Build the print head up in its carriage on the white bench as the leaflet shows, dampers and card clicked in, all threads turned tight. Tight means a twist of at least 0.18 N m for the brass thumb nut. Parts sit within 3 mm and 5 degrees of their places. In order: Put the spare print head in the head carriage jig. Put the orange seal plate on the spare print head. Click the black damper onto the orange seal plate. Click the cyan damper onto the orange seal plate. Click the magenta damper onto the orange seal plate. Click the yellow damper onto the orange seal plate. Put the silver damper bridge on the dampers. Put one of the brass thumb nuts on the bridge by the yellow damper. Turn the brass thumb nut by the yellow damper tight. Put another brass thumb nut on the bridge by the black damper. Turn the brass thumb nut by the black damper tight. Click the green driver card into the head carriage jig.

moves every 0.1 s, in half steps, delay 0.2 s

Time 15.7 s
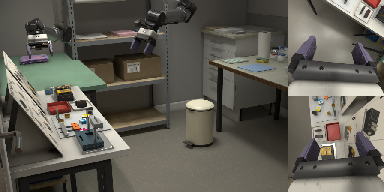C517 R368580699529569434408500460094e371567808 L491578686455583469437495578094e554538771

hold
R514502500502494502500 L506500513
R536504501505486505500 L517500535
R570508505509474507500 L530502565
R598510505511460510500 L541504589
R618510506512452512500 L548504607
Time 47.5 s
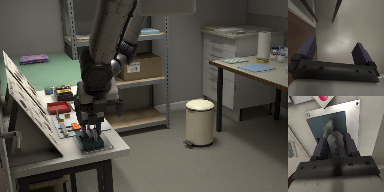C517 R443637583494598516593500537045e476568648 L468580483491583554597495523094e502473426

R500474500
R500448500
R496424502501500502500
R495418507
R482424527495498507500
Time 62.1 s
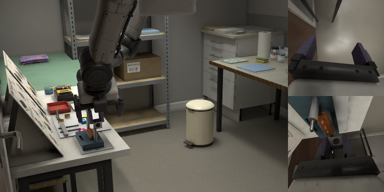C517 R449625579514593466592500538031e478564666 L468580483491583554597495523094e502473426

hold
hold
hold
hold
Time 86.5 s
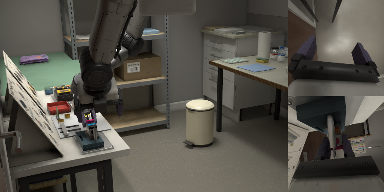C517 R443628584527570434593500537031e481564671 L468580483491583554597495523094e502473426

R500488500
hold
hold
R500500500
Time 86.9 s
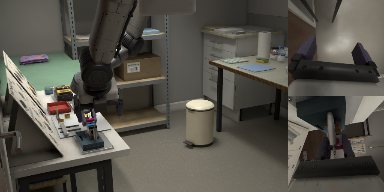C517 R443627584526570434593500537031e481563671 L468580483491583554597495523094e502473426

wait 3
R501502502
R501504502499500498500
R501508502
R500508500
R500510500
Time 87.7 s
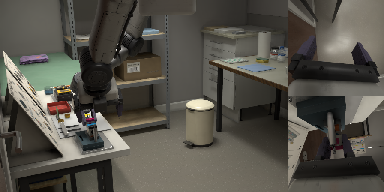C517 R443627585526570434593500537031e481563672 L468580483491583554597495523094e502473426

R500510500
R500514500
R500518500
R500500500500500500500
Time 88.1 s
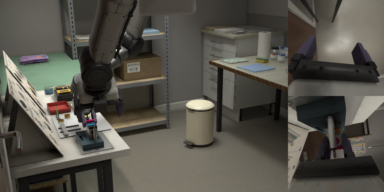C517 R443628585527569433593500537031e481564671 L468580483491583554597495523094e502473426

R500498500504500503500
hold
R499500498
hold
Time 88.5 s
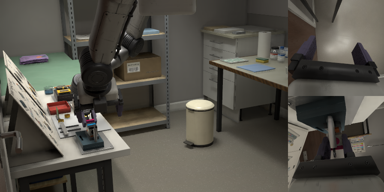C517 R443628585527569433593500537031e481564671 L469581483491583554597495523094e502473426

hold
R501492502502500499500
R501488502
hold
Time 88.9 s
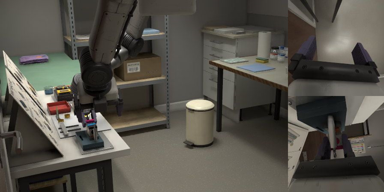C517 R443628584527570434593500537031e481564671 L468580483491583554597495523094e502473426

R500498500
hold
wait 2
R499502498498502501500
R499504498
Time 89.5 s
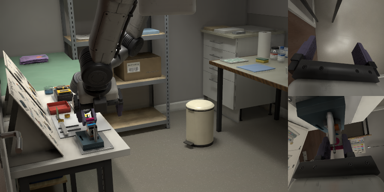C517 R443627585527570434593499537031e481563672 L468580483491583554597495523094e502473426

R500508500
R498508501
R500510500
R500510500
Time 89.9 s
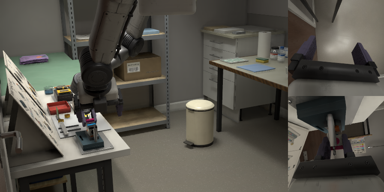C517 R443628585526570433593500537031e481564671 L468580483491583554597495523094e502473426

R500514500
R500518500
R500500500500500500500
R500498500504500503500
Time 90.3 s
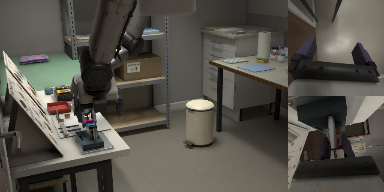C517 R443628585527568432593500537031e481564670 L468580483491583555597495523094e502473426

hold
R500500500
R500500500
hold
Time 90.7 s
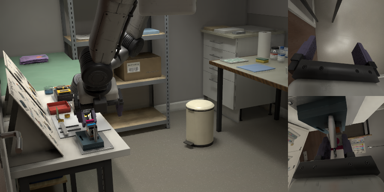C517 R443628584526570433593500537031e481564671 L468580483491583554597495523094e502473426

hold
R500494500
R501490502
R501490502
R500494500502500499500
hold
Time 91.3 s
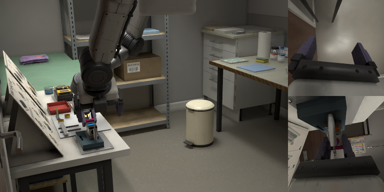C517 R443627585526570433593500537031e481563671 L468580483491583554597495523094e502473426

hold
hold
R500502500
R501504497
R501506497498500501500
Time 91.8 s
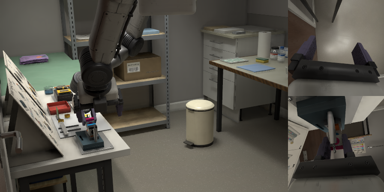C517 R443626585527570434593500537031e481563672 L468580483491583554597495523094e502473426

R502508499
R500510500
R500510500
R500510500
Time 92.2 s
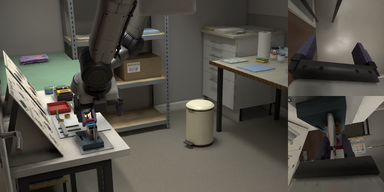C517 R443628584526570433593500537031e481564671 L468580483491583554597495523094e502473426

R500512500
R499512503
R499512503
R499512503
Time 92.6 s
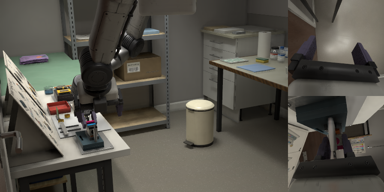C517 R443630584526569433593501537031e482564670 L468580483491583554597495523094e502473426

R499516503
R499520503
R500498500501500502500
R499498503
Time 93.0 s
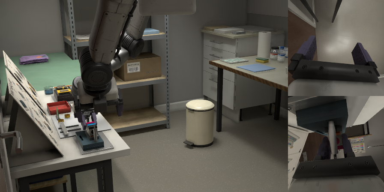C517 R443631584527569432593500537031e482565669 L468580483491583554597495523094e502473426

hold
hold
hold
hold
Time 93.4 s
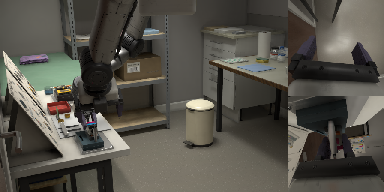C517 R443630584527569433593501538031e482565669 L469580483491583554597495523094e502473426

R499500503503502501510
hold
hold
hold
R499498503
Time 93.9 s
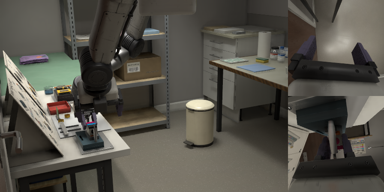C517 R443630584526570433593501537031e482564669 L468580483491583554597495523094e502473426

hold
hold
hold
R500476500
R500452500
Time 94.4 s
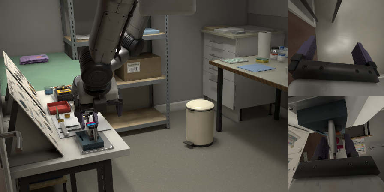C517 R443630584526570433593501537041e482564670 L468580483491583554597495523094e502473426

R498434501
R499430503501502497500
R497446508503514487500
R497466517507528474500
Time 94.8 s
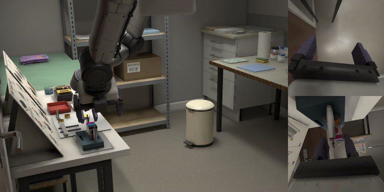C517 R443622584526570433593501537041e481562674 L468580483491583555597495523094e502473426

R495480530511544459500
R491482540513558449500
R488488553514564444500
R487490555514566439503
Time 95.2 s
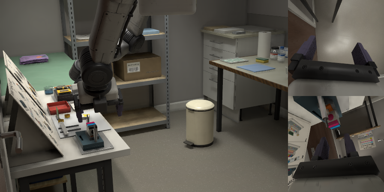C517 R442613588525569432597484519041e482560679 L468580483491583554597495523094e502473426

R485494559514568437500
R486498561514568437504
R486502563511566437500
R486504561511566437500
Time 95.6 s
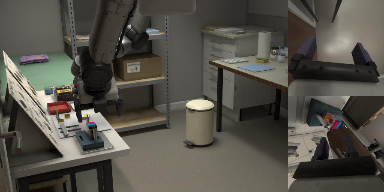C517 R439611599521567429579446471041e487558685 L468580483491583554597495523094e502473426

R485506563510566435500
R485508563508564436500e512484525
R485512563507564434500e510484524
R485512563507564434503e510486520
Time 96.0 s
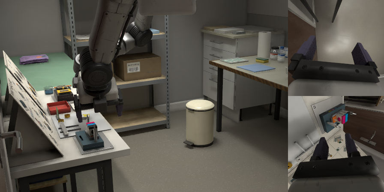C517 R436611612516565426526425439045e492556691 L468580483491583554597495523094e502473426

R486516563505564435500e511488517
R486518563505562433504
R486524563504562431500
R484526562504562431500
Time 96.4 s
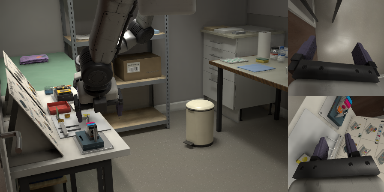C517 R433614625511563423461431438045e494552695 L468580483491583554597495523094e502473426

R487532560502560432500
R487536555500558433500
R489542546499552440500
R491546536500542451500
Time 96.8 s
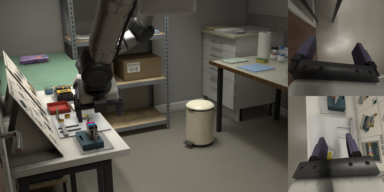C517 R429619638507560421413466466049e494551697 L468580483491583554597495523094e502473426

R493546521501524470500
R496540511
R499526503502502499500
hold
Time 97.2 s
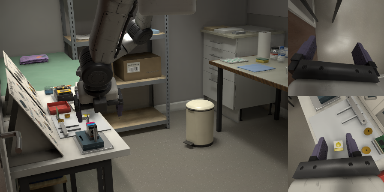C517 R427629646504558419400499494049e491554693 L468580483491583554597495523094e502473426

hold
hold
R500518500
R501536502
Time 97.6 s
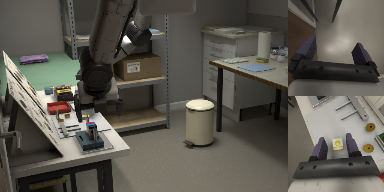C517 R427632646504559419400500495049e490555691 L468580483491583554597495523094e502473426

R499544498
R500538500
R500522500
R500508500
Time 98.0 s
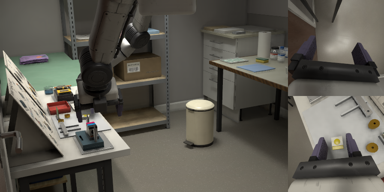C517 R427638646504559419400500495049e488558686 L468580483491583554597495523094e502473426

hold
R500500500500498500460
R500500500500498500460
R500500500500500500460
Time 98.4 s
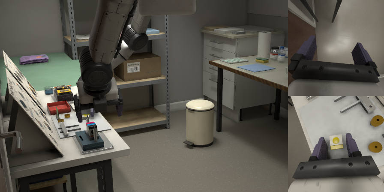C517 R427641646504559419400500495049e486559684 L468580483491583554597495523094e502473426

hold
R500500500500500500460
R500500500500500500466
hold
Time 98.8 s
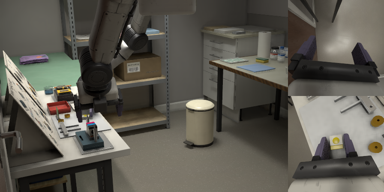C517 R427641646504559419400500495034e486559684 L468580483491583554597495523094e502473426

hold
hold
hold
R500476500501498502500
R499450498501494506500
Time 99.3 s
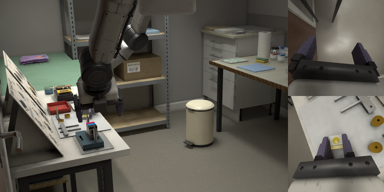C517 R427641646504559419400500495031e486559684 L468580483491583554597495523094e502473426

R501430493502478526500e528470556
R505422482502460548500
R508428471503446564500
R510440466503438568500
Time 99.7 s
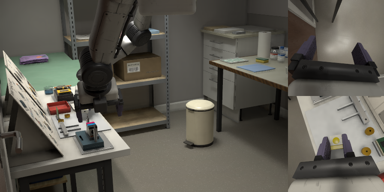C517 R427630645505560420402487484031e490555691 L468580483491583555597495523094e502473426

R509454460503436568500
R507462461503434568500
R510470457500434567500
R510474457499432565500
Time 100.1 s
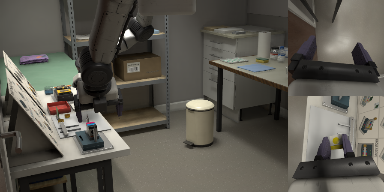C517 R429618638509565425434447446031e494551697 L468580483491583555597495523094e502473426

R511478454498432564500
R508482454498432564500
R509486451497430562500e483500493
R511490450497428562500
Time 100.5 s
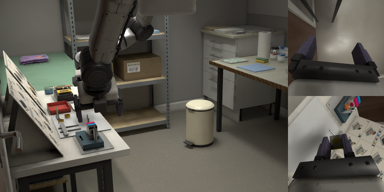C517 R432613629513570429496429430031e493551698 L468580483491583554597495523094e502473426

R511492450496428560500
R514494446495426558500
R513496445495426556500
R513498440495426556500
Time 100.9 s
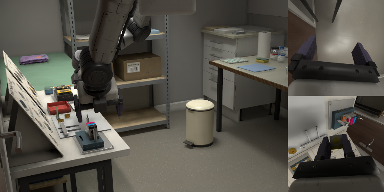C517 R434611618516574435559440447031e490551695 L468580483491583554597495523094e502473426

R514504437492424555500
R514506433491422554500
R514508430492424551500
R517510427492430546500
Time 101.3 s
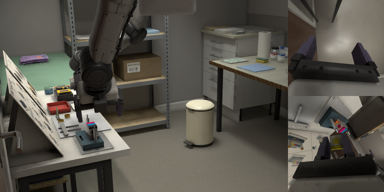C517 R437611606520578440595470493031e485554690 L468580483491583554597495523094e502473426

R515514432494452532500
R512518443497474517500
R506534468498490505500
R503550487
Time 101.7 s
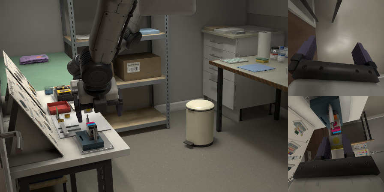C517 R440614592522581445594498535031e479557681 L468580483491583554597495523094e502473426

R502556499
R502546499
R500526500
R499510503
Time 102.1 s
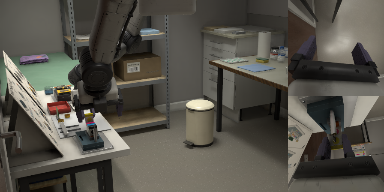C517 R441623589523580445593500538031e478560676 L468580483491583554597495523094e502473426

hold
hold
hold
R502502499501500502500
R502506499
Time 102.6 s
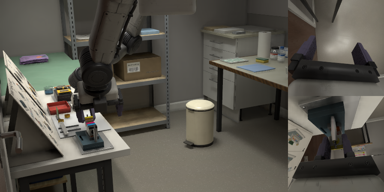C517 R441626589522581445593500537031e479561674 L468580483491583554597495523094e502473426

R502508499
R500510500
R500510500
R500510500
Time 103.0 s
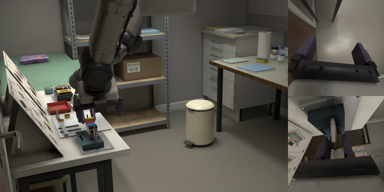C517 R441627589522581445593500537031e479561674 L468580483491583554597495523094e502473426

R500510500
R500512500
R500512500
R500512500
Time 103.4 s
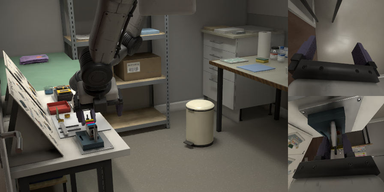C517 R441629589522581445593500537031e479562673 L468580483491583554597495523094e502473426

R500514500
R501518502
R500522500
R500500500501500502500
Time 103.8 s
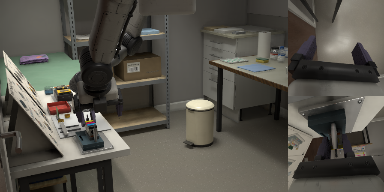C517 R441630589522580445593500537031e479562672 L468580483491583555597495523094e502473426

hold
hold
R500500500
hold
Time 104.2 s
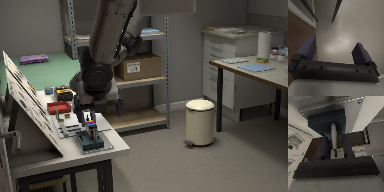C517 R441630589522581445593500538031e479562673 L469581483492583555597495523094e502473425

hold
R500498500502500499510
hold
hold
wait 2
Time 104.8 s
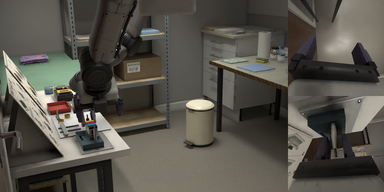C517 R441630589522581446593500538035e479562672 L468580483491583554597495523094e502473426

hold
R501478502
R501452502
R498434501
R496432502503500501500
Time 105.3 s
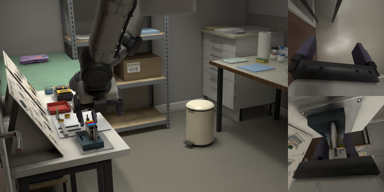C517 R441628589522581446593500537041e479562673 L468580483491583554597495523094e502473426

R482446513514500506500
R463466529531500513497
R435490553550500520500
R410508574566500525500
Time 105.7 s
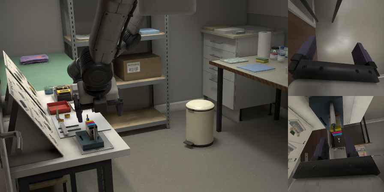C517 R440615590520584449593500537041e477558678 L469580483492583555597495523094e502473426

R393528587574500528500
R395544586575500530500
R414560574564500526500
R436568556552498519500
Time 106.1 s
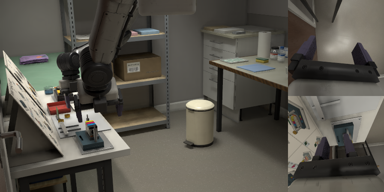C517 R423616604504599488593500537038e465553675 L468580483491583554597495523094e502473426

R464564531530498512500
R486550512
R497530504503500501500
hold
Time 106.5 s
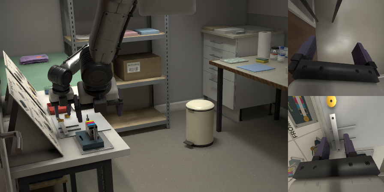C517 R409629615490597524593500538038e458553665 L468580483491583554597495523094e502473426

hold
R503500501
R503504501500500500495
R502518499
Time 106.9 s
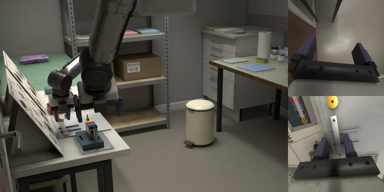C517 R408633615489596525593500538038e458554663 L468580483491583554597495523094e502473426

R503534496502502499500
R503542496
R502538499
R499524503
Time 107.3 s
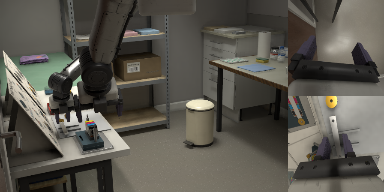C517 R408636615490596526593500537033e459555661 L468580483491583554597495523094e502473426

hold
R499500498
R500498500500500500467
R500500500
